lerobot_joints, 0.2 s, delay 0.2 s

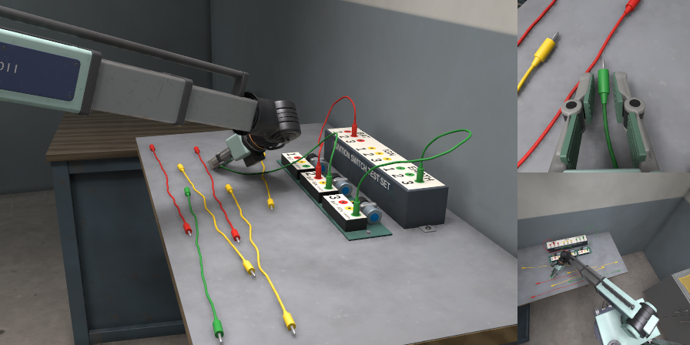R joints -25 71 154 143 55 -85 71, 601 461 19, -43 70 -57, 85 52 0, 18. Torso joints 703. Base. Camera 343 -805 478, 25 90 -35, 96 -27 0
{"j1.pos": -25.0, "j2.pos": 71.1, "j3.pos": 154.2, "j4.pos": 142.6, "j5.pos": 55.0, "j6.pos": -84.6, "j7.pos": 70.7, "grip.pos": 19, "t1.pos": 703.5, "forward.pos": 0.0, "left.pos": 0.0, "turn_left.pos": 0.0}

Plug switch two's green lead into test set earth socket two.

{"j1.pos": -25.0, "j2.pos": 71.0, "j3.pos": 154.7, "j4.pos": 143.2, "j5.pos": 55.0, "j6.pos": -84.5, "j7.pos": 70.6, "grip.pos": 0, "t1.pos": 703.4, "forward.pos": 0.0, "left.pos": 0.0, "turn_left.pos": 0.0}
